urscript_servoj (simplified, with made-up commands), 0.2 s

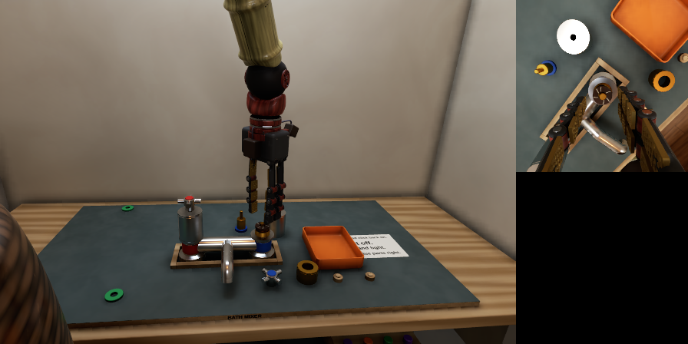R joints 20 40 34 74 0 31 -164, 623 -218 133, 1 0 -100, -59 -81 0, 47. Torso joints 417. Base. Camera -4 -287 448, 93 12 -34, 14 -99 3
servoj([0.3537, 0.6947, 0.5923, 1.2972, 0.0058, 0.5443, -2.8664])
rq_move(165)
set_torso([0.417])
set_base([0.000, 0.000, 0.0000])

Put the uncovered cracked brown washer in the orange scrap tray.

servoj([0.3527, 0.6959, 0.5937, 1.2973, -0.0011, 0.5403, -2.8595])
set_base([0.000, 0.000, -0.0002])
